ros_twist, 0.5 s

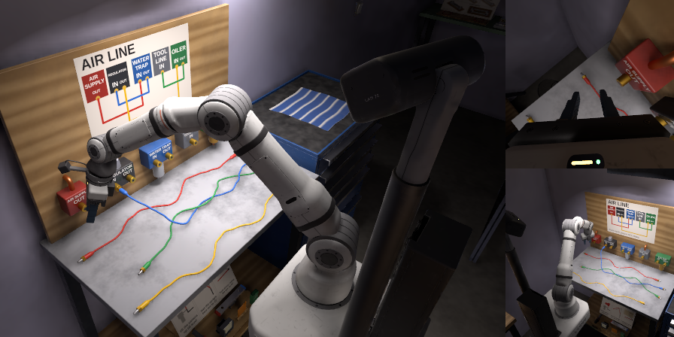R 677 255 164, 19 28 -94, 82 -57 0, 38. Base. Camera -149 662 975, 45 -65 -61, -80 -60 5

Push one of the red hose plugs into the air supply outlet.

twist: {linear: {x: 0.008, y: 0.056, z: -0.104}, angular: {x: 0.01, y: -0.02, z: 0.71}}
gripper: {position: 0.038}
cmd_vel: {linear: {x: 0.000, y: 0.000}, angular: {z: 0.000}}
